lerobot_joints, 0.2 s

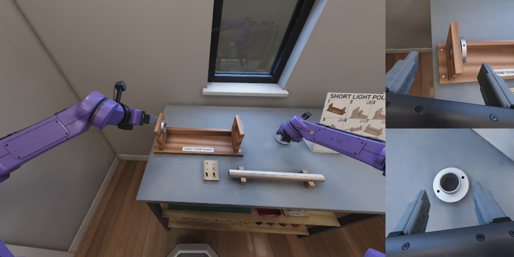R joints 117 64 45 94 40 66 66, 614 -482 72, 50 -40 -77, -63 -78 -1, 64. L joints 93 66 102 123 44 82 23, 551 197 243, 69 -18 -71, -26 -97 0, 90. Torso joints 686. Base. Head 0 45. Camera 131 0 605, 71 0 -71, 0 -100 0
{"right_j1.pos": 116.5, "right_j2.pos": 63.8, "right_j3.pos": 44.9, "right_j4.pos": 93.8, "right_j5.pos": 39.6, "right_j6.pos": 65.9, "right_j7.pos": 65.7, "right_grip.pos": 68, "left_j1.pos": 93.1, "left_j2.pos": 65.7, "left_j3.pos": 102.5, "left_j4.pos": 123.4, "left_j5.pos": 44.4, "left_j6.pos": 82.2, "left_j7.pos": 22.8, "left_grip.pos": 95, "t1.pos": 685.9, "forward.pos": 0.0, "left.pos": 0.0, "turn_left.pos": 0.0, "pan.pos": 0.0, "tilt.pos": 45.0}

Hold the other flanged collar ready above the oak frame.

{"right_j1.pos": 111.9, "right_j2.pos": 60.6, "right_j3.pos": 45.8, "right_j4.pos": 87.6, "right_j5.pos": 41.4, "right_j6.pos": 61.3, "right_j7.pos": 66.8, "right_grip.pos": 68, "left_j1.pos": 93.1, "left_j2.pos": 65.7, "left_j3.pos": 102.5, "left_j4.pos": 123.3, "left_j5.pos": 44.4, "left_j6.pos": 82.2, "left_j7.pos": 22.8, "left_grip.pos": 95, "t1.pos": 685.9, "forward.pos": 0.3, "left.pos": 0.0, "turn_left.pos": 0.0, "pan.pos": 0.0, "tilt.pos": 45.0}
